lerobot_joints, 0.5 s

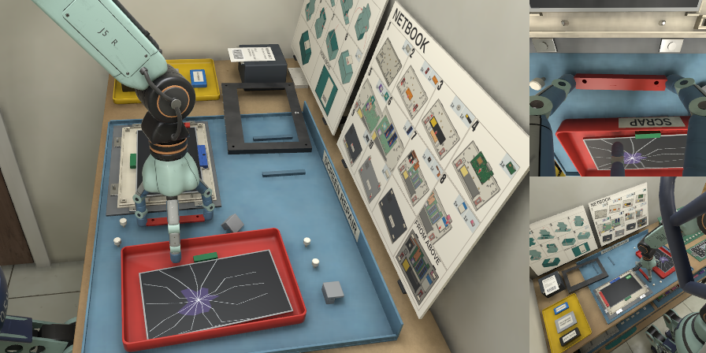R joints -2 8 125 -13 38 48, 350 -20 27, -2 -13 -99, 81 -58 6, 121, tips 0 -63 151, 58 37 148, -65 37 147. Torso joints 149. Base. Camera 297 -645 662, 25 73 -64, 96 -28 6
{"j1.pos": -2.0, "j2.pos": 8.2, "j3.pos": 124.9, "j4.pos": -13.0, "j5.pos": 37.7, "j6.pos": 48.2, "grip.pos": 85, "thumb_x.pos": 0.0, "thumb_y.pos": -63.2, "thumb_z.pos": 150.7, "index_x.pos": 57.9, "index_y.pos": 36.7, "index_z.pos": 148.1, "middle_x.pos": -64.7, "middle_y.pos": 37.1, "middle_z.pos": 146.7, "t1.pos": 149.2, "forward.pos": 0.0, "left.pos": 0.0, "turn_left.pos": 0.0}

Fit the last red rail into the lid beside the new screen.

{"j1.pos": -3.8, "j2.pos": 3.1, "j3.pos": 124.9, "j4.pos": -13.3, "j5.pos": 40.7, "j6.pos": 34.6, "grip.pos": 75, "thumb_x.pos": 0.0, "thumb_y.pos": -54.2, "thumb_z.pos": 151.6, "index_x.pos": 52.1, "index_y.pos": 29.9, "index_z.pos": 149.8, "middle_x.pos": -64.6, "middle_y.pos": 37.5, "middle_z.pos": 146.7, "t1.pos": 149.2, "forward.pos": 0.1, "left.pos": 0.2, "turn_left.pos": 0.0}
